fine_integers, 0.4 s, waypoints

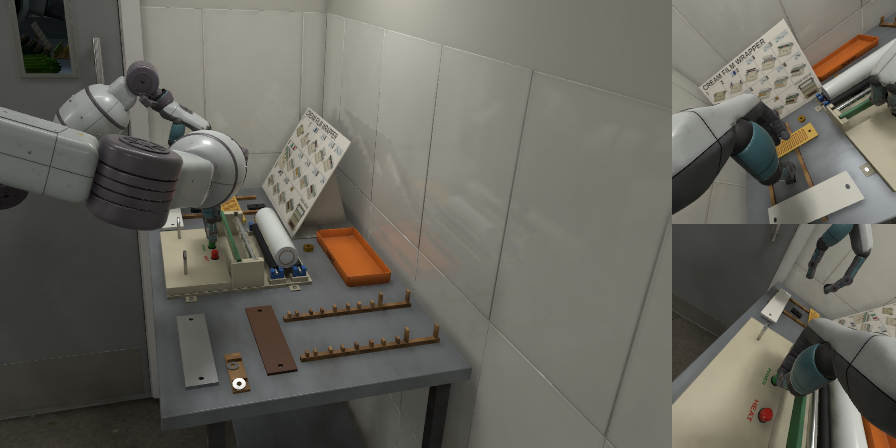R 645 225 867, 0 0 -100, -1 100 0, 0, tips 21 49 153, 25 64 155, 9 55 86. L 623 473 971, 0 0 -100, -100 -1 0, 41, tips 21 -28 153, 33 -89 154, 9 -89 154. Base. Camera 523 -1140 1476, 28 88 -39, 96 -28 5
64456,22536,86655,-168,31367,76,0,2135,4893,15272,2547,6442,15489,894,5450,8570,62256,47307,97110,22357,-22071,-46,4062,2089,-2763,15297,3316,-8863,15408,857,-8867,15420,0,0,0

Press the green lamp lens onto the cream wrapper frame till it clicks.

64480,22474,85507,-174,31376,43,51,2251,5924,14982,2708,5322,15140,894,5453,8077,62321,47324,97057,22352,-22066,-49,4056,2100,-2739,15300,3316,-8801,15406,855,-8871,15416,-1,6,3
